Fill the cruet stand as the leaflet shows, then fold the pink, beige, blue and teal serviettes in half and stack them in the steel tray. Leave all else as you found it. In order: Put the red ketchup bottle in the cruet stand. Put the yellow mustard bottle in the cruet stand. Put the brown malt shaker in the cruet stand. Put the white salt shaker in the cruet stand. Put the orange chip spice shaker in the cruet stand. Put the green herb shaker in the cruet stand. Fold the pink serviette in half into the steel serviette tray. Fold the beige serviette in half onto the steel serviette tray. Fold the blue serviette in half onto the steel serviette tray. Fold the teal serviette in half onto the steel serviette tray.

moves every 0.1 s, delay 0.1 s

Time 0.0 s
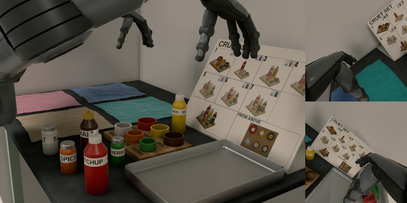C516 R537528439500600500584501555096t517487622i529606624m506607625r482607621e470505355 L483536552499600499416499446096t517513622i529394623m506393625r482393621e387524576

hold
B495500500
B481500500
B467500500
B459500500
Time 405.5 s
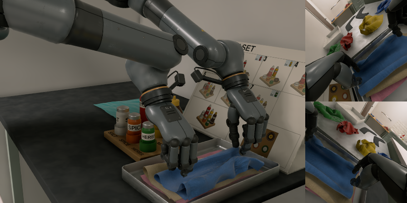C516 R512584417495600508557510418002t517533624i525560625m506544575r487540567e442499376 L553582445495600509447490584004t517468624i525440625m506456575r487460567e479493508

R499507502t500505500i500494500 L499507502t499495500i499506500
R499505500501500501500t500505500i500494500 L499505501501500501500t500495500i500506500
R500503500501500501500t500505500i500494500 L500503500t500495500i499506500
R500502500t500504498i500495498 L500502500501500500500t500495500
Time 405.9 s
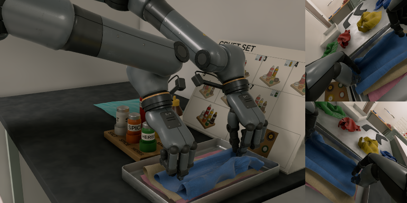C516 R512587418493599511556513418000t517539624i524554625m506544575r487540567e441500377 L552585445493599511447487584000t517462624i524446625m506456575r487460567e478495506

Rt501510497i499490496m500500498r500500498 Lt500496499i499506498m500500499r500500499
Rt500506498i499495498m500500497r500500497 Lt501493498i500506498m500500498r500500498
Rt501505499i500499499m500500497r500500497 Lt501496499i500501500
Rt501504500i500501501m500500499r500500499 Lt501496499i500501500
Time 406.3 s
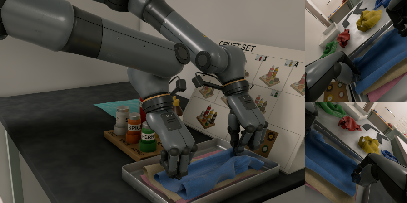C516 R512587418493599511556514418000t516539624i524548624m506544573r487540564e441500377 L552585446493599512447486584000t516461624i524451625m506456574r487459566e478495505

Rt501503500i500502501m500500501r500500501
Rt501504499i500501500r500500502
Ri500498499
Rt501503499i500497499m500500501
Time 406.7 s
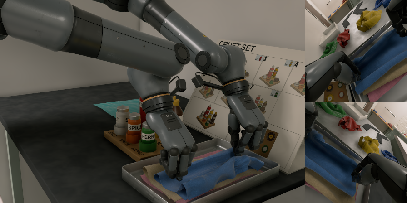C516 R512587418493599511556514418000t516541624i524552625m506544573r487540565e441500377 L552585445493599512447486584000t516460624i524449625m506456573r487460565e478495505

Rt501505498i500495498m500500499r500500499
Rm500500498r500500498
Rm500500497r500500497
Lt501497499i500501499
Rt501504499m500500498r500501498
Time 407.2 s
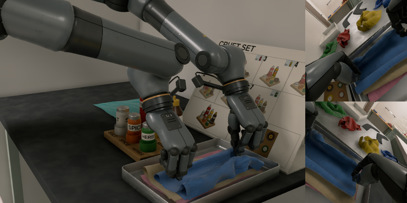C516 R512587418493599511556514418000t516542623i524552625m506544571r487540563e441500377 L552585446493599512447486584000t516460624i524450625m506456573r487460565e478495505

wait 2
Rm500500499 Lt501497499
Li500499500
Lm500500501r500500501
hold
Ri500496499r500500499
Rt501503499
Lm500500499r500500499
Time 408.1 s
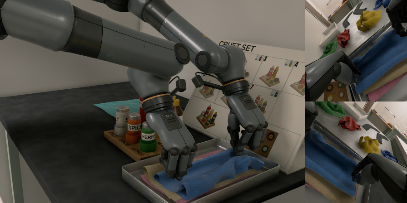C516 R512587418493599511556514418000t516541623i524551625m506544569r487541561e441500377 L552585446493599512447486584000t516462624i524451624m506456574r487460566e478495505

Lt500497499
hold
hold
Ri500497499
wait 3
R499501501 L499501501
R499503502 L499502502
R498503503 L498502503
R498503503 L498502503
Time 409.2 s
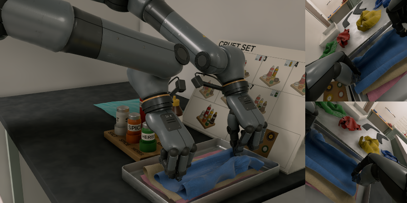C516 R512588418493599511556514418000t516541623i524551625m506544569r487541561e441501377 L552586446493599512447486584000t515462624i524451624m506456573r487460565e478495506

R497502504 L498502504t501494498i500503499
R497501504501500500500 L497501504501500501500t502489496i499508496m500500498r500500498
R497500505 L496500504t503483494i499514493m500500497r500500497
R497500504501500501500t500503499 L497500504t503482494i499514493m500500497r500500497
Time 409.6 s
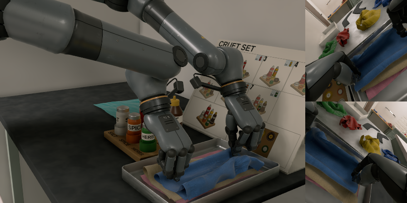C516 R511589420493599512556514419000t516541623i524551625m506544569r487541561e441501377 L551586448492599512447485583000t515461623i523453624m506456572r487460564e478494508

R497500505t500503498 L497500505m500500497r500500497
R497500505501500501500 L497500505501500501500i499515493m500500497r500500497
R497500505 L497499505t505485495i499515493m500500497e501494502
R497500504t501504499i500496498 L497499504m500500497r500499497
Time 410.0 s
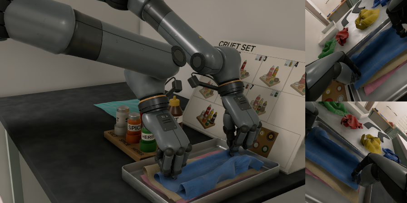C516 R509589422491599513556516419000t515541623i524551625m506544569r487541561e441502378 L550587450491599513447484583000t514457623i524452624m506456568r487459560e478493510

R497500503501500500500t502509498i499490496 L497500504501500500500m500500497
R497500503t503515495i499485493m500500498r500500499 L497500504m500500497r500499498
R498500503t503516494i499484493m500500497r500501498 L498500503m500499498r500499498
Rm500500497r500501497 Lr500499499
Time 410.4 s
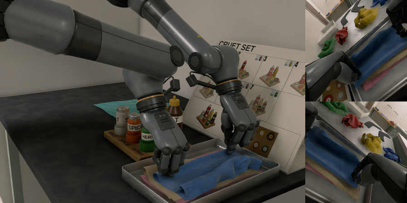C516 R508589424491599514556517419000t514543622i524549624m506544568r487541560e441502378 L548586452491599514447483583000t514457623i524452624m506456564r487458557e478491511

Rt504515495m500500497 L499500501m500499499r500499499
Ri499485493m500501498r500501498
Rt505515495m500501498
hold
